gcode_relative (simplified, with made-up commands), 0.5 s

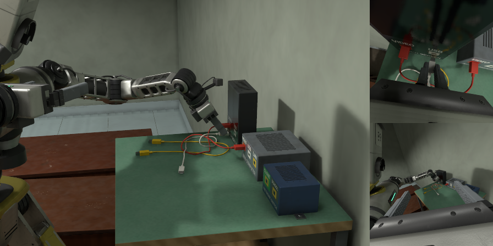R 301 -209 1230, 23 97 -7, 97 -23 8, 110. L 526 421 917, 54 19 -82, 34 -94 0, 15. Base. Camera 701 -957 1462, -20 92 -35, 98 20 -2

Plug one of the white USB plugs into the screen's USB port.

T2 G91 G1 X15.6 Y5.4 Z0.4 A0.0 B0.2 C0.0 S0.0
